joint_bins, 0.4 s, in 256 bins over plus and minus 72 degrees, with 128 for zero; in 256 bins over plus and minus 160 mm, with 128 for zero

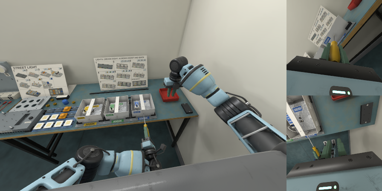R joints 75 29 -49 75 61 -109 33, 557 -259 218, 0 1 -100, 0 -100 -1, 20. L joints 56 -7 -118 70 -37 -98 -131, 425 -77 44, 100 -1 1, 0 -34 -94, 25. Torso joints 506. Base. Head -8 42. Camera 111 -12 638, 74 -10 -67, -14 -99 0

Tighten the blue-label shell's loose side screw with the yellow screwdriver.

128 128 128 129 128 128 128 46 126 128 128 131 126 124 122 1 128 128 128 128 128 128
